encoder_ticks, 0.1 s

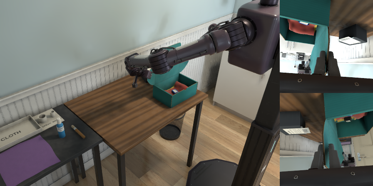R joints 42 42 -46 61 -63 21 15, 578 -186 961, 21 79 -57, -97 25 0, 9. L joints 58 47 -80 65 -41 36 32, 583 179 960, 18 -80 -57, 97 22 -1, 5. Torso joints 871. Base. Camera -375 1131 1720, 62 -56 -55, -67 -74 0
2521,2526,1524,2744,1330,2286,2217,9,2708,2587,1132,2789,1583,2461,2415,5,871,0,0,2048

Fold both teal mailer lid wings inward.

2523,2525,1523,2742,1329,2286,2217,6,2704,2590,1135,2792,1588,2456,2416,5,871,0,0,2048
